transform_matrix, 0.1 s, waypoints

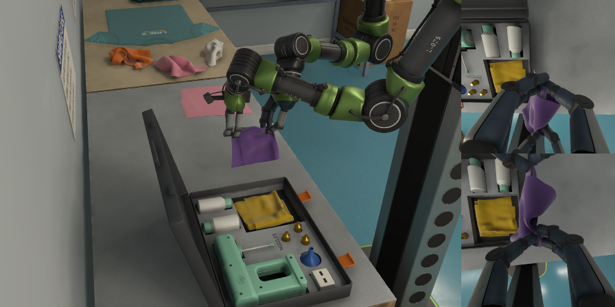R 406 -66 202, 35 -9 -93, 8 -99 12, 0, tips 0 -9 143, 12 5 147, -12 10 145. L 521 -50 205, 11 3 -99, -4 -100 -3, 0, tips 0 12 142, 12 8 143, -12 -1 143. Base. Camera 757 1035 884, -18 -81 -56, -98 21 0
right matrix: 0.933 0.079 0.350 0.406 0.117 -0.989 -0.090 -0.066 0.339 0.125 -0.932 0.202; gripper: 0.000; thumb: 0.000 -0.009 0.143; index: 0.012 0.005 0.147; middle: -0.012 0.010 0.145
left matrix: 0.994 -0.038 0.107 0.521 -0.041 -0.999 0.026 -0.050 0.105 -0.030 -0.994 0.205; gripper: 0.000; thumb: 0.000 0.012 0.142; index: 0.012 0.008 0.143; middle: -0.012 -0.001 0.143
base: 0.000 0.000 0.000

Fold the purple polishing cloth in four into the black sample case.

right matrix: 0.933 0.079 0.351 0.401 0.114 -0.990 -0.081 -0.025 0.341 0.116 -0.933 0.204; thumb: 0.000 0.012 0.131; index: 0.012 -0.016 0.135; middle: -0.012 -0.006 0.137
left matrix: 0.994 -0.022 0.105 0.517 -0.026 -0.999 0.036 -0.010 0.104 -0.039 -0.994 0.207; thumb: 0.000 -0.004 0.134; index: 0.012 0.019 0.136; middle: -0.012 0.011 0.137
base: 0.000 0.001 0.000
